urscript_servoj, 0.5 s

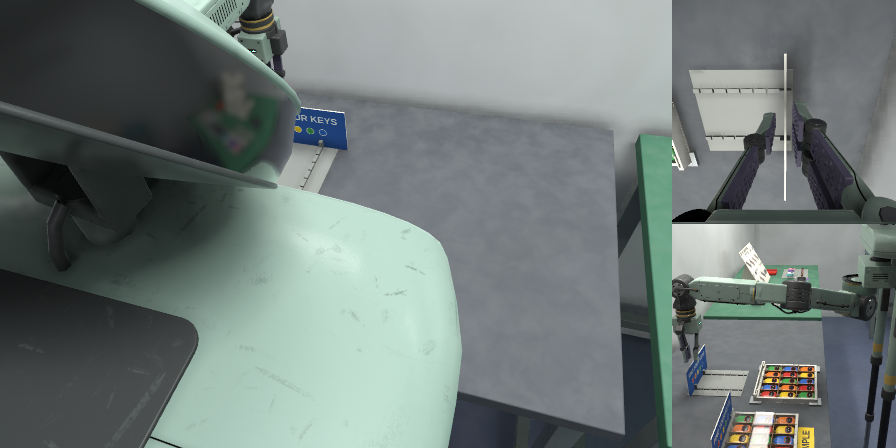R joints -54 109 99 58 69 93 -94, 817 264 134, 0 0 -100, 100 0 0, 18. Torso joints 618. Base. Camera 28 -192 736, 60 27 -75, 31 -95 -9
servoj([-0.9366, 1.9069, 1.7257, 1.0194, 1.2065, 1.6200, -1.6362])
rq_move(216)
set_torso([0.618])
set_base([0.000, 0.000, 0.0000])

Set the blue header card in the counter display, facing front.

servoj([-0.9262, 1.9103, 1.7242, 1.1442, 1.2011, 1.5779, -1.7713])
